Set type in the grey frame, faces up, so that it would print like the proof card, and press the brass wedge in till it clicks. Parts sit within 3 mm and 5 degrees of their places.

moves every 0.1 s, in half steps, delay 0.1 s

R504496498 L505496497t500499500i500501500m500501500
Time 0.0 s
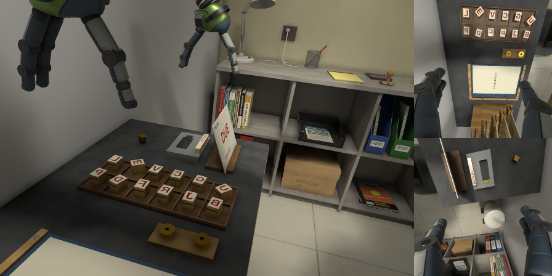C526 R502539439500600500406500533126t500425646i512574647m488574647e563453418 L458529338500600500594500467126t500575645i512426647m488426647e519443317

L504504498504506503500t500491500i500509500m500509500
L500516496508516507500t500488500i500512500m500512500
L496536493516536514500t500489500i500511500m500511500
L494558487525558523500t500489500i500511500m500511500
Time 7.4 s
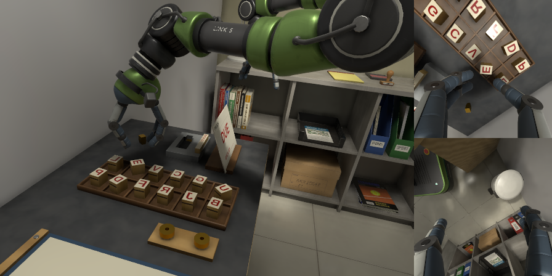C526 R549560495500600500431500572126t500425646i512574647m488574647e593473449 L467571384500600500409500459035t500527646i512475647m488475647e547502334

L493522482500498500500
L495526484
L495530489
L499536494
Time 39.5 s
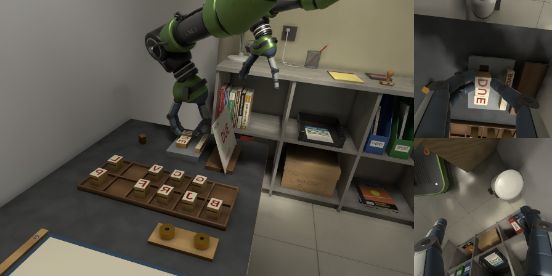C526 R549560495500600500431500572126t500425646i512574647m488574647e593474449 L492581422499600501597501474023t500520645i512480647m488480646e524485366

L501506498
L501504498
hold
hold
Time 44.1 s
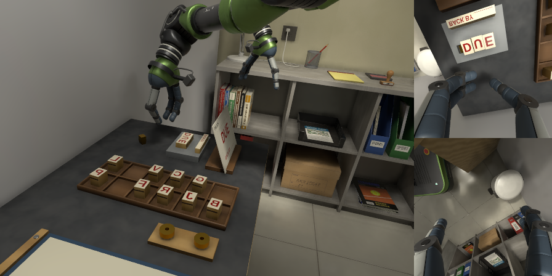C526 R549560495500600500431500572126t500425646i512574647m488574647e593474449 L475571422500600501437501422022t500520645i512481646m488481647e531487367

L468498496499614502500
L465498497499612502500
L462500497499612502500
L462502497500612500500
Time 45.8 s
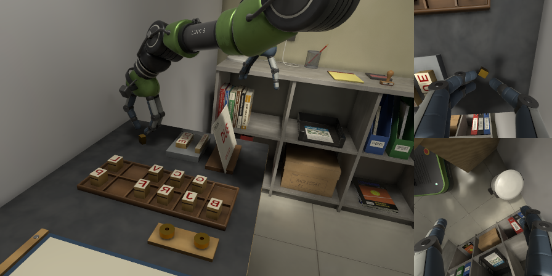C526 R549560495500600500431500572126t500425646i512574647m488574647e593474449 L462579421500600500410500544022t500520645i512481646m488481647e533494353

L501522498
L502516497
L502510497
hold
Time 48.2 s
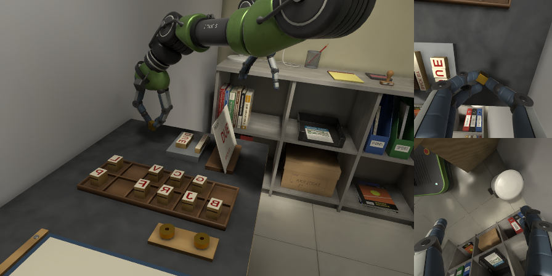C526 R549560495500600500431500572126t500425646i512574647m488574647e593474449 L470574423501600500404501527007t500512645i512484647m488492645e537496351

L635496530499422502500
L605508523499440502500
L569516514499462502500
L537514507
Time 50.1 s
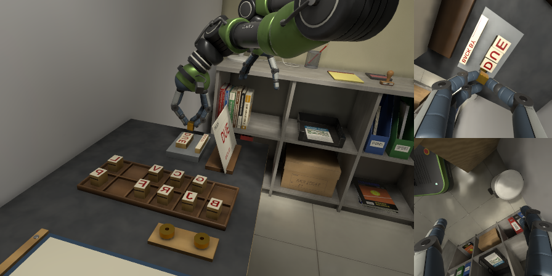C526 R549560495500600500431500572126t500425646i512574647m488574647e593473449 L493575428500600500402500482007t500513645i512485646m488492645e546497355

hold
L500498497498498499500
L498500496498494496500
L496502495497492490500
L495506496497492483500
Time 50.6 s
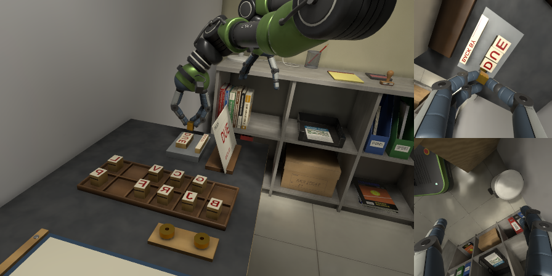C526 R549560495500600500431500572126t500425646i512574647m488574647e593473449 L492575428501600499402501481007t500513645i512485646m488492645e545497356

L494508498495494476500
L494512498493496472500
L493512500493498472500
L494512498494500478500
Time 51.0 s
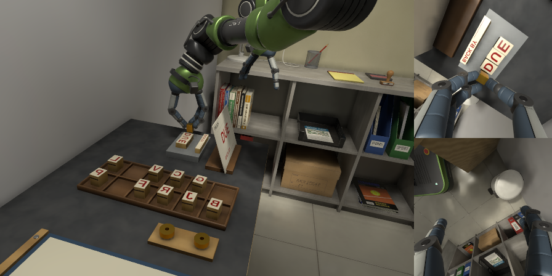C526 R549560495500600500431500572126t500425646i512574647m488574647e593473449 L492577428514599497403512477007t500513645i512485646m488492645e541494360

L496512499496500485500
L498512499
L501512498
L500510497
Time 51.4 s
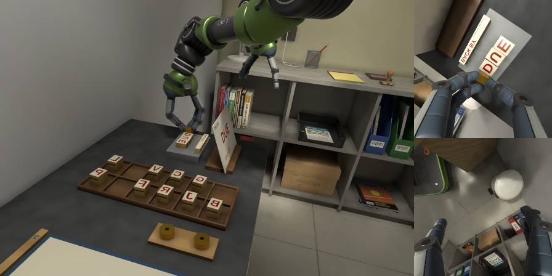C526 R549560495500600500431500572126t500425646i512574647m488574647e593474449 L491579428522597494405520477007t500513645i512485646m488492645e536491364

L497506498
L498504499504500508500
L504506498504500518500
L511508495507500528500
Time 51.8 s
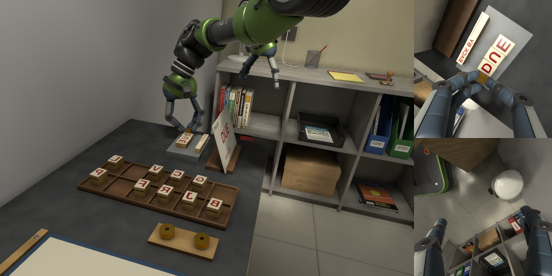C526 R549560495500600500431500572126t500425646i512574647m488574647e593474449 L491581428521598495405519477007t500513645i512485646m488492645e536490365

L514508495509500532500
L511506495507500525500
L507506498
L502504497
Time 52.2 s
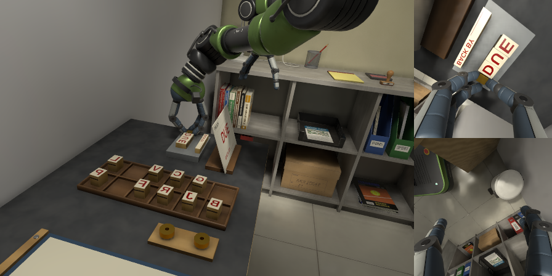C526 R549560495500600500431500572126t500425646i512574647m488574647e593474449 L492582428506600499403505477007t500513645i512485646m488492645e542494360

Lt500497499
hold
Li500508497
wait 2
Lt500498500i500504499
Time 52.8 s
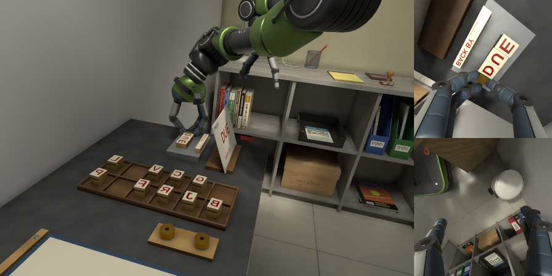C526 R549560495500600500431500572126t500425646i512574647m488574647e593473449 L492583428504600499403504477007t500513645i512485646m488492645e542494360

L501500498t500499500i500501500
Lt500501500i500499500m500498500
Lt500503500i500498500m500497500
Lt500505500i500497499m500495500
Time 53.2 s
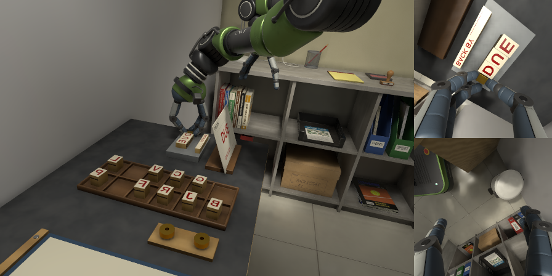C526 R549560495500600500431500572126t500425646i512574647m488574647e593473449 L492583428504600499403504477008t500513645i512483647m488491645e542494360

hold
Lt500505500
Lt500504501i500501500
hold
L501500498t500503501
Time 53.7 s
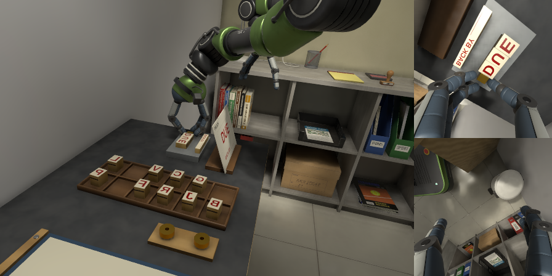C526 R549560495500600500431500572126t500425646i512574647m488574647e593473449 L492583428504600499403504477015t500517644i512481646m488487645e542494360

hold
L501498498
L501494498
L501488498502500501500
L501480498
L504472498500500503500m500497500
L511472496502500504500t500497501i500504501m500501502
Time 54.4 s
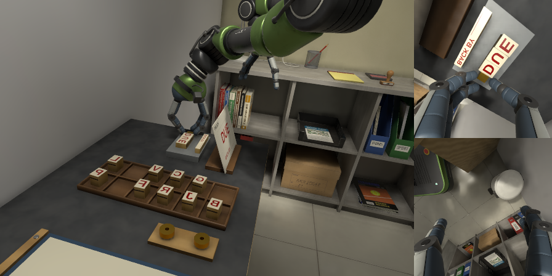C526 R549560495500600500431500572126t500425646i512574647m488574647e593473449 L492581428504600499403504477017t500519645i512482646m488487645e543495359

L522478494501500506500
L525488493501500506500t500496500i500504500
L522500494t500497499m500501499
L514506495500500503500t500491496i500507497m500507497
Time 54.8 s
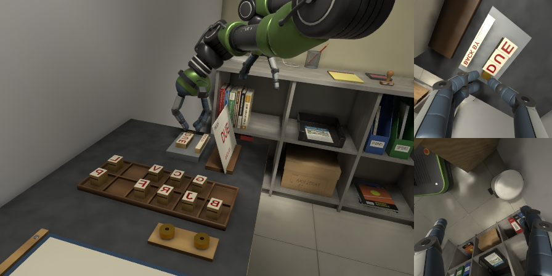C526 R549560495500600500431500572126t500425646i512574647m488574647e593474449 L494578427502600500403502477013t500516646i512485647m488487647e545497356

L507508498500500503500t500498499i500502499m500502499
L504510498t500494498i500505499m500505499
L502510497t500491496i500507497m500508497
L501510498t500489496i500509497m500509497
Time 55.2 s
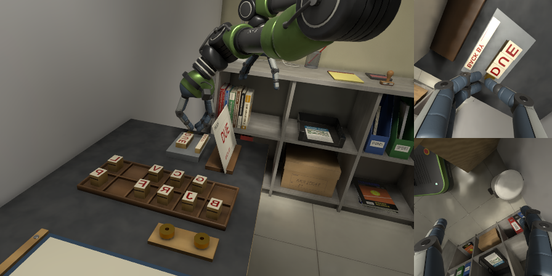C526 R549560495500600500431500572126t500425646i512574647m488574647e593473449 L496579427500600500403500477003t500511643i512490645m488491645e546497355

L501510498t500506503i500496502m500494502
L501510498
L501512498
L500516497t500509504
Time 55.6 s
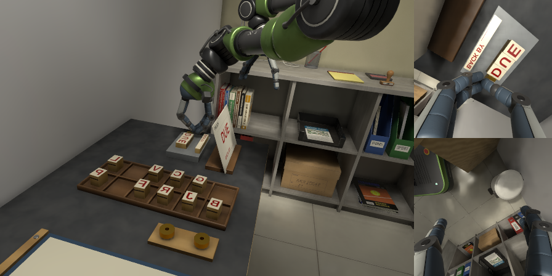C526 R549560495500600500431500572126t500425646i512574647m488574647e593473449 L496580427500600500403500477000t500506642i512491646m488491645e546497356

L498518496t500511505
L498520496t500513506
Lt500515506
Lt500517507
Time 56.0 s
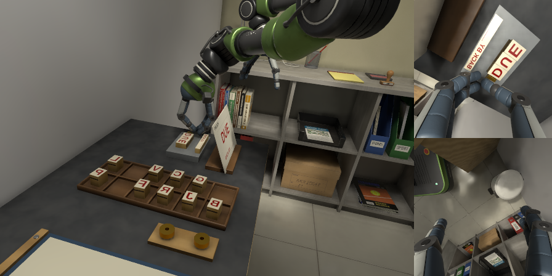C526 R550560495500600500431500572126t500425646i512574647m488574647e593473449 L496581427499600500403499477000t500505641i512488646m488488646e546496357

Lt500519508
Lt500521508
Lt500522508
Lt500524508
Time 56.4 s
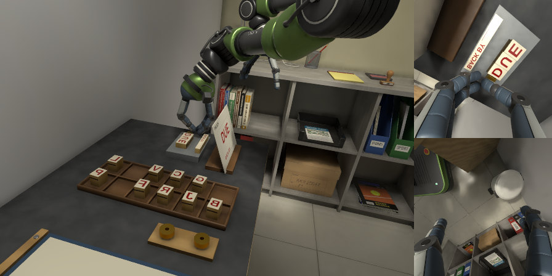C526 R550560495500600500431500572126t500425646i512574647m488574647e593473449 L496581427499600500403499477000t500505642i512488646m488488646e546496357

L499520494t500525509
L499522494t500527509
L498524493t500528509
L496528495t500529508
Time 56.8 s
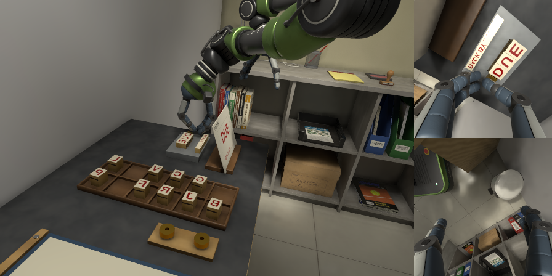C526 R550560495500600500431500572126t500425646i512574647m488574647e593473449 L497580427499600500403499477002t500507643i512488646m488488646e546496357

L495528494t500529508
Lt500530508
Lt500531508
Lt500532508
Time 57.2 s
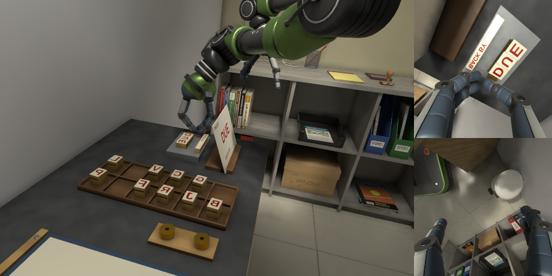C526 R550560495500600500431500572126t500425646i512574647m488574647e592472449 L497580428499600500403499477002t500507643i512488646m488488646e546496357

hold
Lt500533507
Lt500534507
L495530494
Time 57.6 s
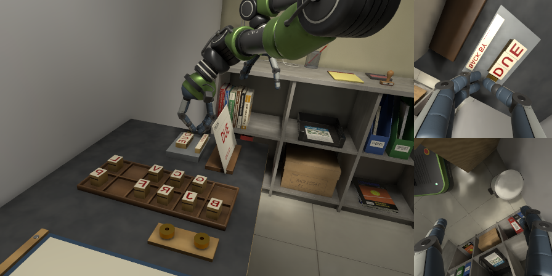C526 R550560495500600500431500572126t500425646i512574647m488574647e592473449 L497580428499600500403499477003t500508643i512488646m488488646e546496357

L493532492t500534507
L493532492
Lt500534507
L493532492
Lt500535507
Lt500535508
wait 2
L493526492
L493518492
L493510492
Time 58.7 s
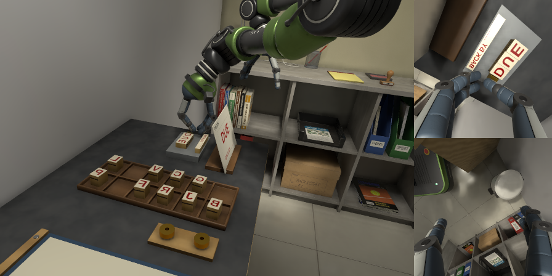C526 R550560495500600500431500572126t500425646i512574647m488574647e592473449 L497580428499600500403499477004t500509643i512488646m488488646e546496357

L492504491
L492498491
L493496490t500510504i500504500m500503500
L495496489t500492499m500504500
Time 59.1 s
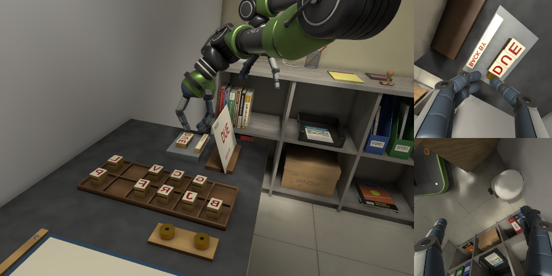C526 R549560495500600500431500572126t500425646i512574647m488574647e592473449 L496579428499600500403499477024t500529650i512488646m488488646e546497356

L497492488t500482496i500505500m500504500
L497492490t500483496i500505500m500504500
L498494493t500492497i500504500m500504500
Lt500493497i500503499m500502499
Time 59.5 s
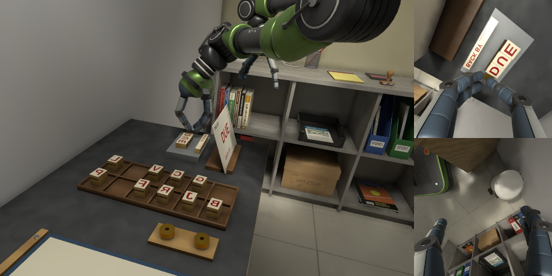C526 R549560495500600500431500572126t500425646i512574647m488574647e593474449 L495578427500600500403500477001t500512646i512494647m488493646e546497355

Lt500485493i500511495m500511495
L498500499t500474485i500519489m500519490
Lt500471480i500523485m500523486
Lt500478486i500518489m500518490
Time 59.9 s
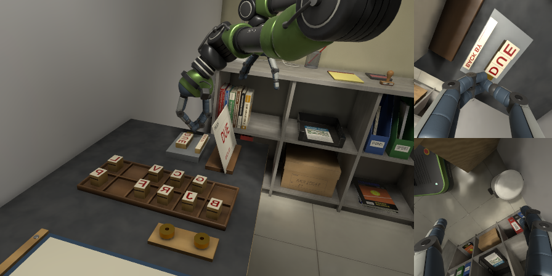C526 R549560495500600500431500572126t500425646i512574647m488574647e593473449 L495578427500600500403500477000t500502642i512499644m488499644e546497355

Lt500488493i500512494m500511494
Lt500491495i500508496m500508496
Lt500500499i500500499m500499499
Lt500511503i500490502m500490502
Lt500515504i500486503m500487503
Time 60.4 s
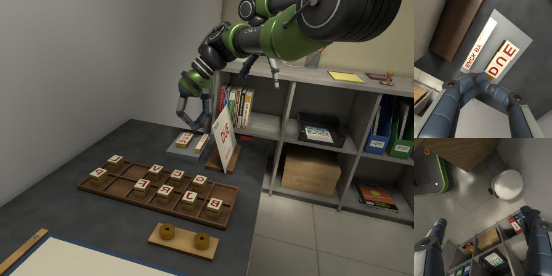C526 R549560495500600500431500572126t500425646i512574647m488574647e593474449 L495578426500600500403500477000t500501640i512499644m488498644e546497355

hold
hold
Lt500502501i500498501m500498501
L502500497
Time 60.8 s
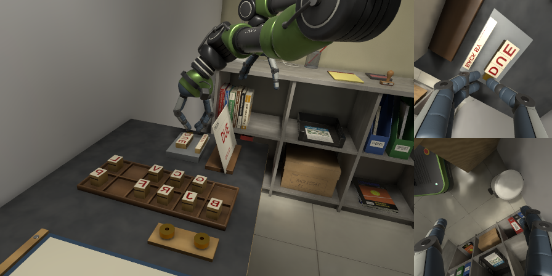C526 R549560495500600500431500572126t500425646i512574647m488574647e593473449 L495578426500600500403500477011t500515645i512486647m488486647e546497355

L502502497
hold
L504502498m500501500
Lt500499501i500501500
hold
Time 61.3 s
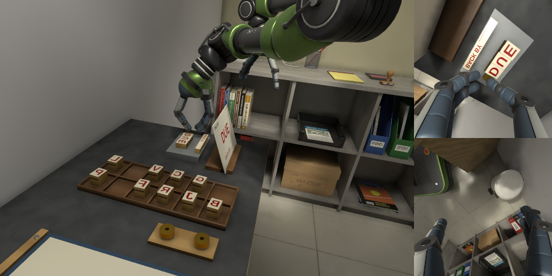C526 R549560495500600500431500572126t500425646i512574647m488574647e593473449 L495579426500600500403500477010t500514645i512487647m488487647e546497355

L501500498i500501499
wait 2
L500502497
L500504497
L500506497
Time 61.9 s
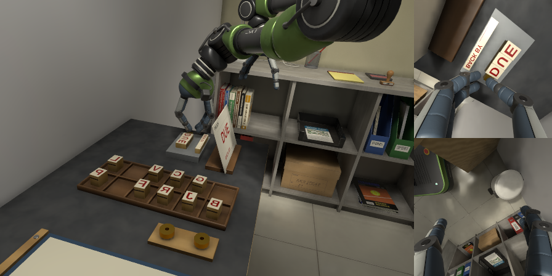C526 R549560495500600500431500572126t500425646i512574647m488574647e593473449 L495579426500600500403500477009t500514646i512488646m488487647e546497355

L500506497
L500508497
L501512496
L501514496
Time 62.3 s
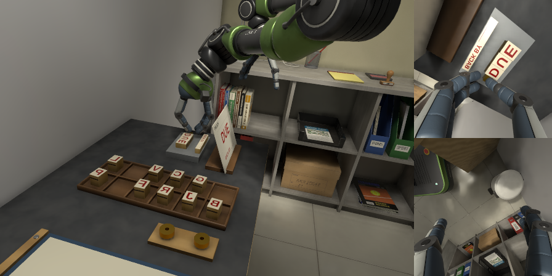C526 R549560495500600500431500572126t500425646i512574647m488574647e593473449 L495580426500600500403500477008t500513645i512488646m488487647e546497355

L501516496
L502520494
L502522494t500503501
L503524492t500504502
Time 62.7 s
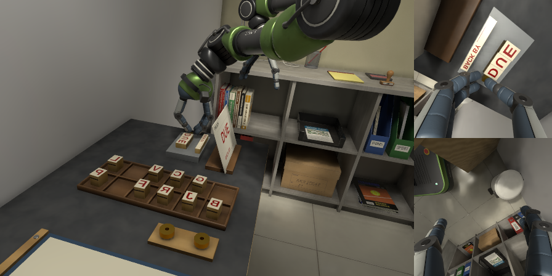C526 R549560495500600500431500572126t500425646i512574647m488574647e593473449 L494580426499600500403499477006t500511644i512488646m488487647e546497355

L503526492
Lt500506504
hold
Lt500508505
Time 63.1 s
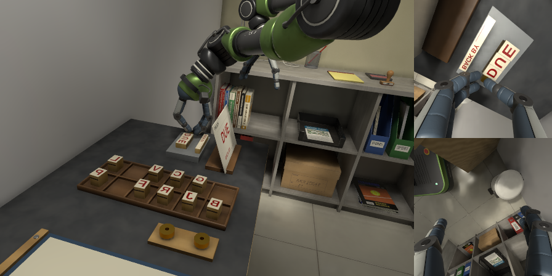C526 R550560495500600500431500572126t500425646i512574647m488574647e593473449 L494580426498600500403498477004t500509643i512488646m488487647e546497356

Lt500509505
Lt500510505
Lt500511506
hold
L506528492t500512506
L504532491t500513506
Lt500514506
L503536490
Lt500516506
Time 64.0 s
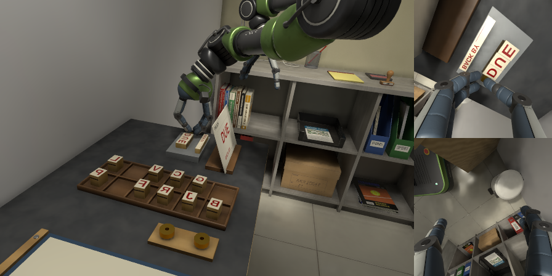C526 R550560495500600500431500572126t500425646i512574647m488574647e593473449 L494580426498600500403498477004t500509644i512488646m488487647e546497356

L503538490
Lt500518507
Lt500519507
Lt500520507
Lt500521507
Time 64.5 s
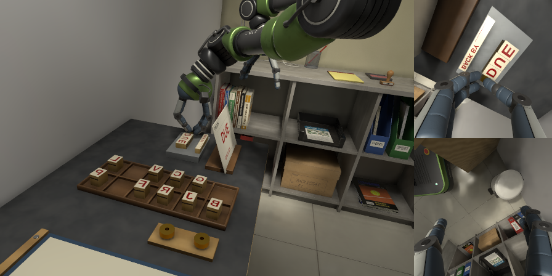C526 R550560495500600500431500572126t500425646i512574647m488574647e592472449 L494580426498600500403498477004t500509644i512488646m488487647e545496356

Lt500522507
Lt500523507
L505540489t500524507
L504542488
L504544488t500525507
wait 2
L502546487t500525507
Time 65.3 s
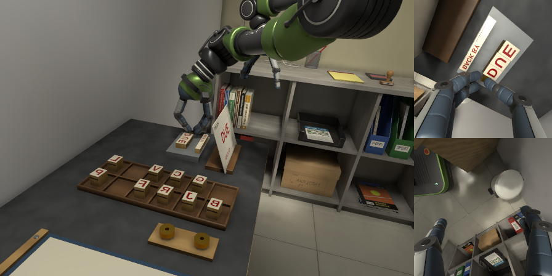C526 R550559494500600500431500572126t500425646i512574647m488574647e592473449 L494580426497600500403498477005t500510644i512488646m488487647e546496356

hold
Lt500526507
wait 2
L503538490
L502532491
L503524492t500526507
L504516495t500526507
L502510497
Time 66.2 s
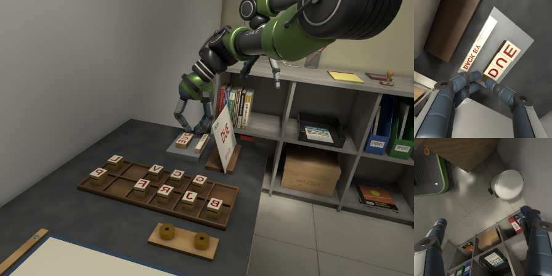C526 R550560495500600500431500572126t500425646i512574647m488574647e592473449 L495580426498600500403498477007t500512644i512488646m488487647e546497356

L502504497
L500500497
L498498496t500525504i500496501m500496500
L496496495t500525501i500493500m500493499
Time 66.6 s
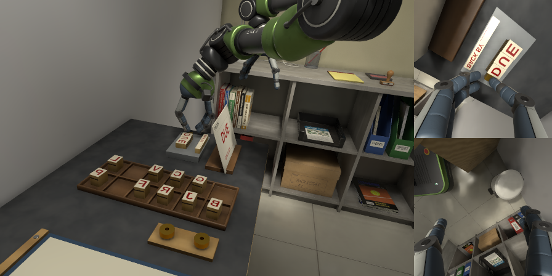C526 R550560495500600500431500573126t500425646i512574647m488574647e593473449 L496579427499600500403499477017t500521648i512488646m488487647e546497355

L497496490
L495494494500502500500t500511498m500496500
L490494500500504500500t500487497
L486496505500506500500t500480497
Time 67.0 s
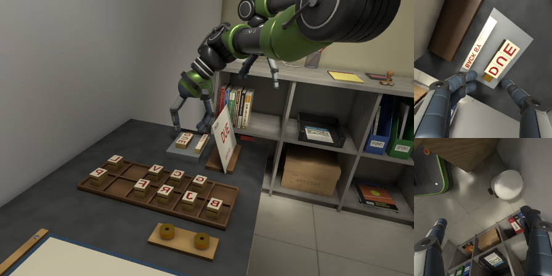C526 R549560495500600500431500572126t500425646i512574647m488574647e593474449 L495579426500600500403500478044t500542648i512481646m488481646e546497355

L485498507500506500500t500482497
L488498506
hold
Lt500498500
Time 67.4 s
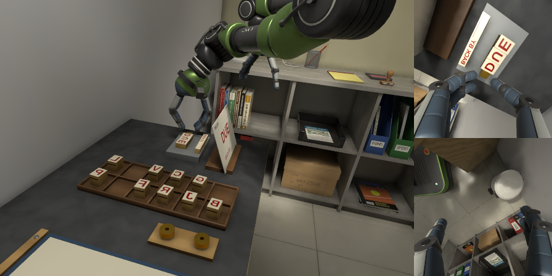C526 R549560495500600500431500572126t500425646i512574647m488574647e593473449 L492578428500600500402500481024t500522645i512481646m488481647e545497356

hold
hold
hold
L500506497
L501510496500498500500
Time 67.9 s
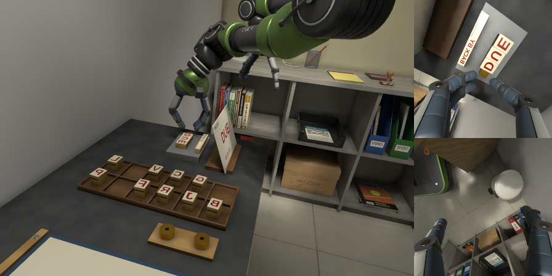C526 R549560495500600500431500572126t500425646i512574647m488574647e593474449 L492578428500600500402500481023t500521645i512481646m488481647e545496356

L501516496
L501518496
L501518498
L501516498
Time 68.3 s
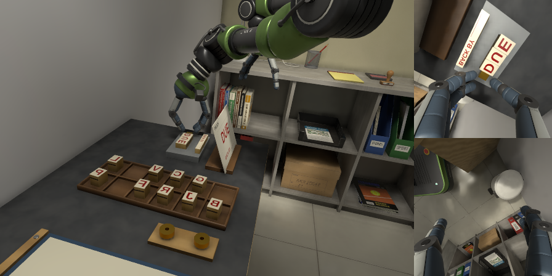C526 R549560495500600500431500572126t500425646i512574647m488574647e593473449 L492580427500600500402500480023t500521645i512481646m488481647e545496357

hold
hold
hold
Lt500496500i500503500m500504500
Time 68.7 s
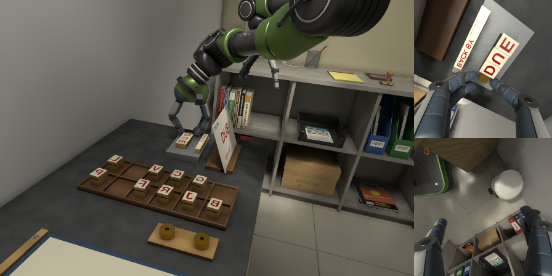C526 R549560495500600500431500572126t500425646i512574647m488574647e593474449 L492582427500600500402500480023t500521645i512481646m488481647e544496358

Lt500495500i500504500m500505500
Lt500495500i500504500m500505500
Lt500495500i500504500m500505500
Lt500499500i500504500m500505500
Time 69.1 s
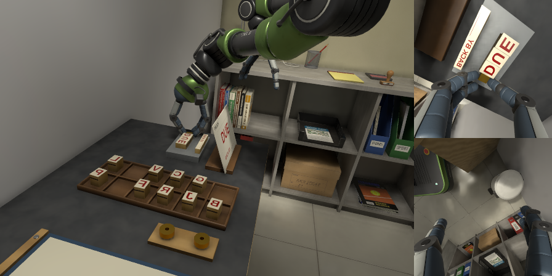C526 R549560495500600500431500572126t500425646i512574647m488574647e593474449 L492582427500600500402500480014t500516646i512485646m488485647e544496358

Li500504500
Lt500496498i500501499m500501499
Lt500493497i500503498m500502498
Lt500495498i500501499m500500499
Lt500496499
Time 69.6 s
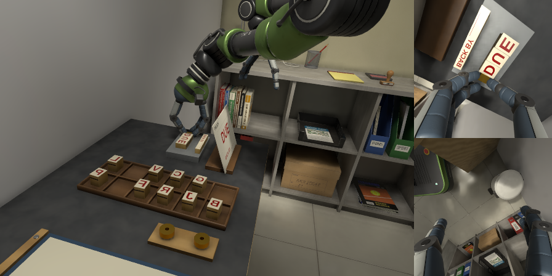C526 R549560495500600500431500572126t500425646i512574647m488574647e593474449 L492582427500600500402500480009t500515645i512486646m488490645e544496358

L501498498t500496499i500502499
Li500503499
Lm500501500
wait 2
L501496498t500495499
Li500504499
L501494498t500495498
L501492498i500505499m500501500
Lt500494497
Lt500494498i500506498m500502500
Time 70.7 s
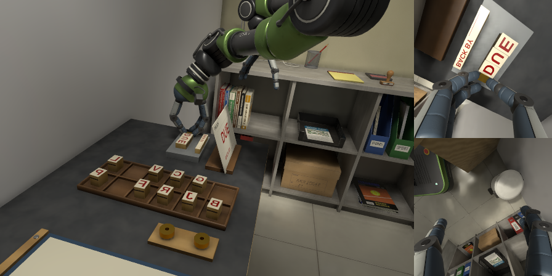C526 R549560495500600500431500572126t500425646i512574647m488574647e593474449 L492582427500600500402500480009t500514645i512486647m488491645e544496357

hold
hold
Li500507497
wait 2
Lt500497499i500503499
Lt500499500i500499500
Lt500502500i500498500m500498500
Lt500503500i500497500m500497500
Lt500504500i500496500m500495500
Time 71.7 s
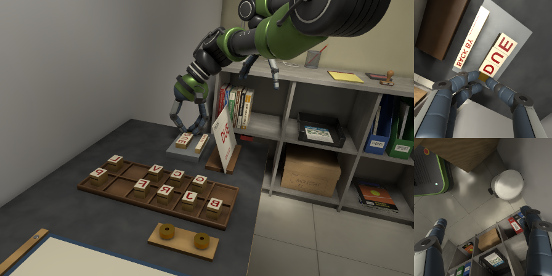C526 R549560495500600500431500572126t500425646i512574647m488574647e593474449 L492582427500600500402500480008t500514645i512485647m488492645e544496357

Lt500505500i500496500m500492501
Li500498500m500492501
hold
hold
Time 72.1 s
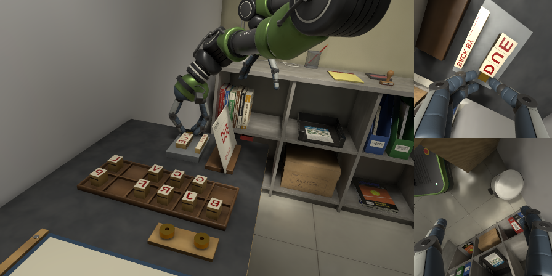C526 R549560495500600500431500572126t500425646i512574647m488574647e593473449 L492582427500600500402500480019t500519645i512481647m488485646e544496357

Lm500498500
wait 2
L501486498
L500470500
L501438498503500502500
